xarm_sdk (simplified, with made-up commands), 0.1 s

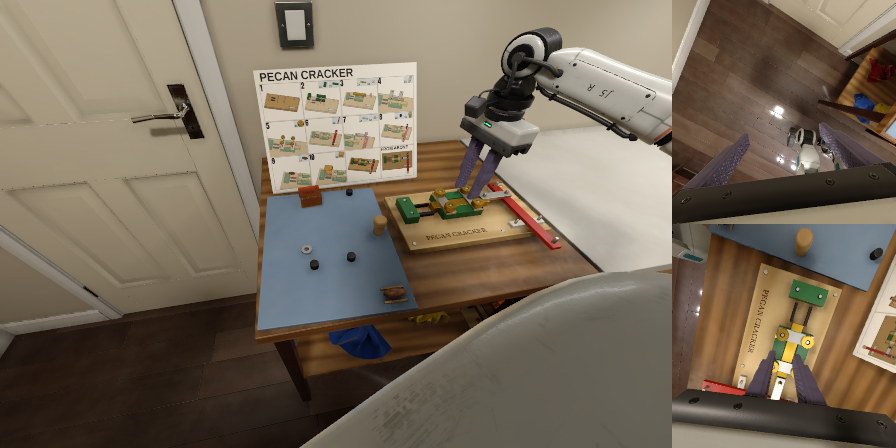R 391 -527 90, 0 -1 -100, 98 -19 0, 32. L 347 349 190, 0 0 -100, 33 -94 0, 128. Base. Head -29 46. Camera 140 -40 444, 61 -34 -72, -49 -87 0
right.set_servo_cartesian([390.9, -526.6, 89.6, 179.8, 0.3, 79.2])
right.set_gripper_position(214)
left.set_servo_cartesian([347.0, 349.3, 190.2, 179.9, -0.1, 19.5])
left.set_gripper_position(850)
base.move(0.0, 0.0, 0.0)
head.move(-29.5, 45.9)

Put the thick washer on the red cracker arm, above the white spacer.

right.set_servo_cartesian([400.7, -479.1, 89.6, 179.9, 0.0, 83.1])
left.set_servo_cartesian([346.9, 349.4, 190.3, 179.9, -0.1, 19.5])
